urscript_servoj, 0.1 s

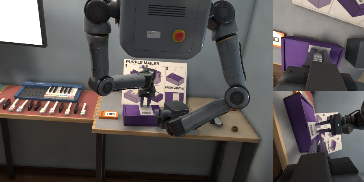R joints -28 20 -61 84 56 24 -68, 224 -78 107, 96 22 -17, 18 0 98, 13. L joints 4 1 -53 86 29 -81 25, 361 -28 87, 17 0 -99, 1 -100 0, 30. Torso joints 687. Base. Camera -1094 212 835, 90 -11 -41, -9 -99 8
servoj([-0.4806, 0.3482, -1.0581, 1.4679, 0.9738, 0.4151, -1.1876]) # right
rq_move(219) # right
servoj([0.0705, 0.0164, -0.9286, 1.5082, 0.5051, -1.4169, 0.4405]) # left
rq_move(174) # left
set_torso([0.687])
set_base([0.000, 0.000, 0.0000])

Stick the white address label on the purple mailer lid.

servoj([-0.5235, 0.4682, -1.0788, 1.5858, 1.0196, 0.3983, -1.1664]) # right
rq_move(165) # right
servoj([0.0570, 0.0618, -0.9998, 1.5720, 0.5493, -1.4401, 0.4690]) # left
